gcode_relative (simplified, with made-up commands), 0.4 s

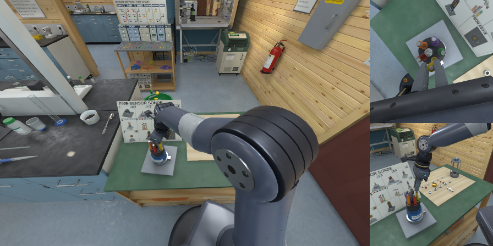R 228 498 249, -6 29 -95, 97 23 1, 14. Base. Head 33 49. Camera 6 198 774, 56 36 -75, 54 -84 0

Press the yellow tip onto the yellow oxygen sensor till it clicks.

G91 G1 X1.1 Y-0.5 Z-1.5 A0.0 B0.0 C0.0 S0.0
